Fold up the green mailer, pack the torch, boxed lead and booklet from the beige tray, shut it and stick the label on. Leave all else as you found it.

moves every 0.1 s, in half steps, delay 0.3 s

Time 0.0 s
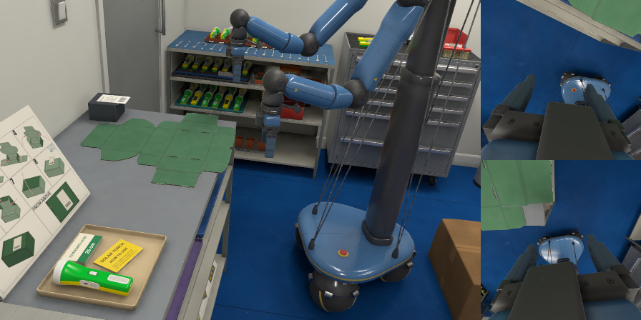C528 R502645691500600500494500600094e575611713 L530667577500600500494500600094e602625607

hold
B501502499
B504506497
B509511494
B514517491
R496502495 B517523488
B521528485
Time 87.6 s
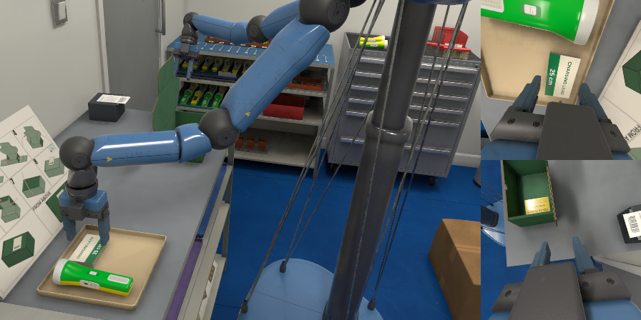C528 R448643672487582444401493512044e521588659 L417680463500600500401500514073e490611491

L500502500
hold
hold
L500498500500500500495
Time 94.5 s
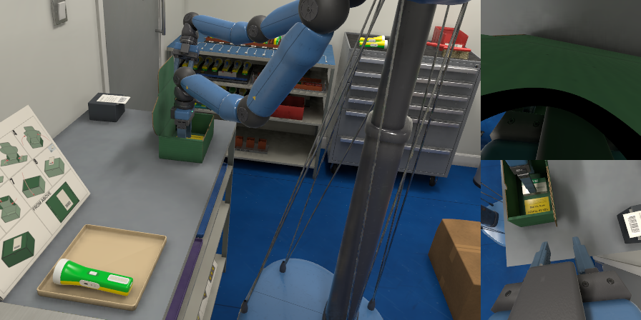C528 R448643672487582444401493512044e521587659 L459675604500600500512500599071e514621546

L496460412510502513500
L495484395506502515500
L495496391503500512500
L493500390500500509500
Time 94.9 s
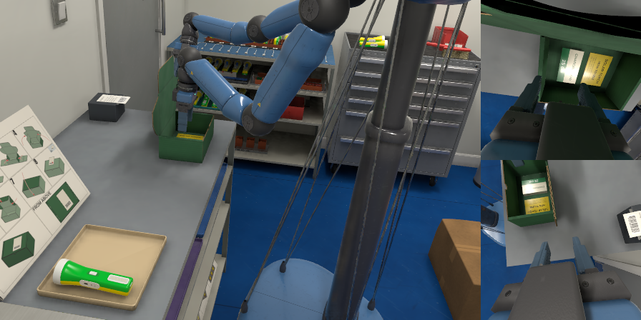C528 R448643672487582444401493512044e521587659 L459657592491599507513494599071e520626536

L490502388496502506500
L486502390496502506500
L482502390495500504500
L478500390495500502500
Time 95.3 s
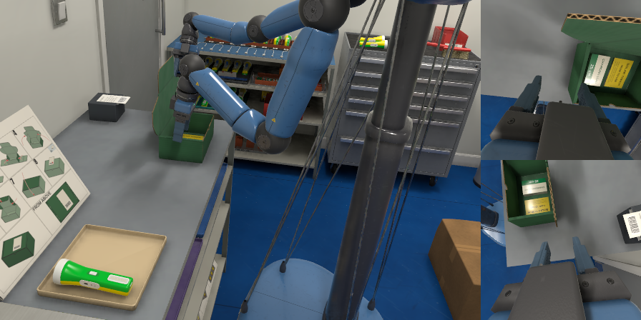C528 R448643672487582444401493512044e521587659 L458657567484598508515494599071e529631523

L474500391495502502500
L472502392495502502500
L471502390495502502500
L472500392494502501500
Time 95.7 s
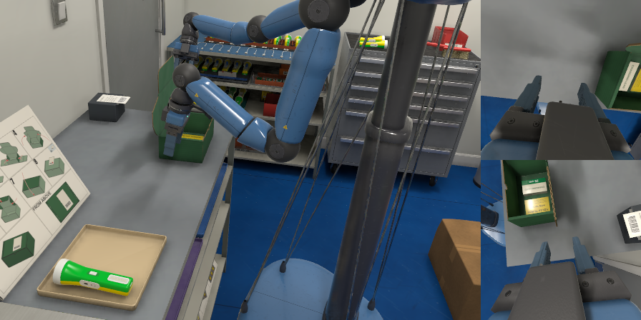C528 R448643672487582444401493512044e521587659 L454657544482598506516497599071e533632517

L472500392
L470500393
L470500393497502499500
L472502392
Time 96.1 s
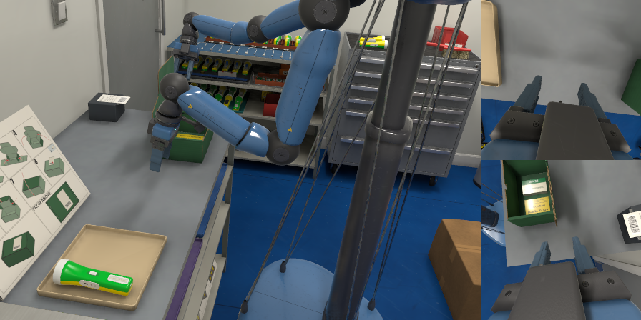C528 R448643672487582444401493512044e521588659 L448657523481598504517499598071e532632514

L472502392499502498500
L472500392500502500500
L471498390499502503500
L470500393500502504500
